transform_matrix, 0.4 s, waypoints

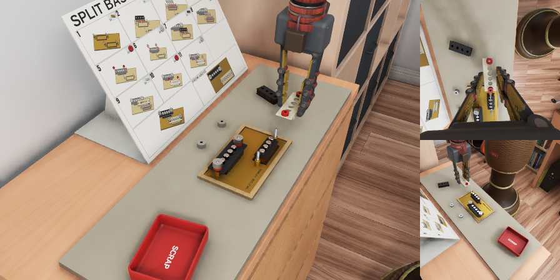R 568 56 855, 0 0 -100, -98 18 0, 32. Camera 481 785 1335, 26 -73 -63, -94 -34 0
matrix: -0.176 -0.984 0.000 0.568 -0.984 0.176 -0.002 0.056 0.002 0.000 -1.000 0.855; gripper: 0.032

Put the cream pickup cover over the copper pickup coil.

matrix: -0.181 -0.984 -0.005 0.578 -0.984 0.181 0.003 0.102 -0.002 0.005 -1.000 0.872; gripper: 0.023
